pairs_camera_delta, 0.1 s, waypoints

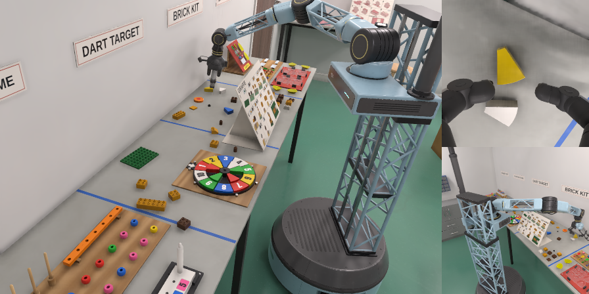R -49 -365 2073, -16 82 56, 3 -56 83, 47, tips 0 -36 158, 30 122 159, 0 34 160, -30 124 157. Base. Camera 826, 6 -85 -53

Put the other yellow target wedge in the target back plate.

position x=-1 y=+3 z=+1 rotation rx=+0.3 ry=-0.1 rz=+0.1 grip=+1 thumb thumb_x=+0 thumb_y=+0 thumb_z=+0 index index_x=+0 index_y=+3 index_z=-3 middle middle_x=+0 middle_y=+0 middle_z=+0 ring ring_x=+0 ring_y=+1 ring_z=+0 | base forward=+0 left=+0 turn_left=+0.0
